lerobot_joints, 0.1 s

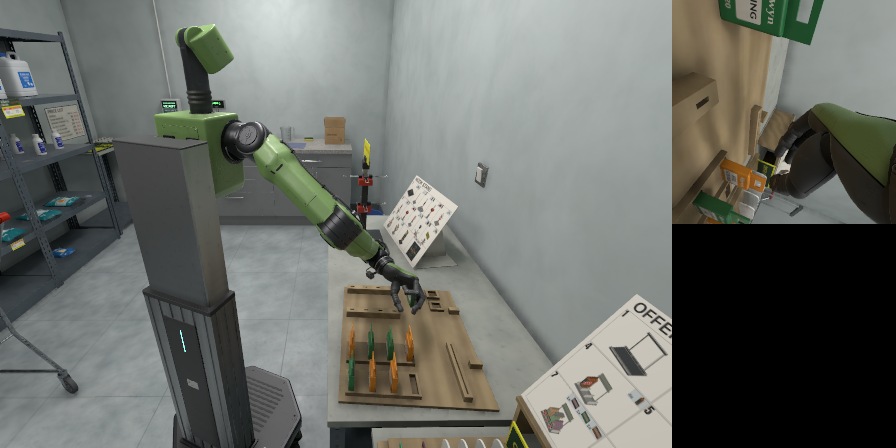R joints -36 57 91 -106 57, 76 -631 960, -89 -30 -35, 33 -94 -1, 22, tips 15 28 125, 24 65 125, 6 65 125, -10 40 66. Torso joints 844. Base. Camera -724 -739 1579, 84 35 -42, 39 -92 1
{"j1.pos": -35.6, "j2.pos": 57.0, "j3.pos": 91.1, "j4.pos": -105.7, "j5.pos": 56.8, "grip.pos": 23, "thumb_x.pos": 15.2, "thumb_y.pos": 28.3, "thumb_z.pos": 124.7, "index_x.pos": 23.8, "index_y.pos": 65.4, "index_z.pos": 125.4, "middle_x.pos": 6.2, "middle_y.pos": 65.1, "middle_z.pos": 125.0, "ring_x.pos": -9.9, "ring_y.pos": 39.9, "ring_z.pos": 65.7, "t1.pos": 843.8, "forward.pos": 0.0, "left.pos": 0.0, "turn_left.pos": 0.0}

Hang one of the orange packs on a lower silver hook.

{"j1.pos": -35.2, "j2.pos": 56.4, "j3.pos": 90.5, "j4.pos": -104.7, "j5.pos": 56.8, "grip.pos": 23, "thumb_x.pos": 15.3, "thumb_y.pos": 28.3, "thumb_z.pos": 124.7, "index_x.pos": 23.8, "index_y.pos": 65.4, "index_z.pos": 125.3, "middle_x.pos": 6.2, "middle_y.pos": 65.1, "middle_z.pos": 124.9, "ring_x.pos": -10.0, "ring_y.pos": 39.9, "ring_z.pos": 65.8, "t1.pos": 843.9, "forward.pos": 0.0, "left.pos": 0.0, "turn_left.pos": 0.0}
